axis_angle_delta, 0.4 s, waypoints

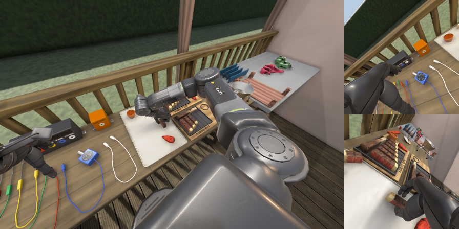R 440 -309 36, 0 0 -100, -17 -99 0, 32, tips 15 23 124, 24 71 126, 6 71 126, -10 40 66, -21 39 59. L 419 144 234, 0 0 -100, -100 1 0, 96, tips 15 12 123, 21 -106 124, 4 -106 125, -13 -107 122, -28 -104 102. Base. Head -41 47. Camera 76 -52 610, 48 -45 -76, -65 -76 3

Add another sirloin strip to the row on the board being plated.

right position: 0.0 0.0 0.0; gripper: 1.7; thumb: 0.0 0.5 0.0; index: 0.0 -0.8 0.0; middle: 0.0 -1.1 0.0; ring: 0.0 0.0 0.0; little: -0.1 0.0 0.0
left position: 0.0 0.0 0.0; thumb: 0.0 0.0 0.0
base: 0.0 0.0 0.0
head: 0.1 0.0
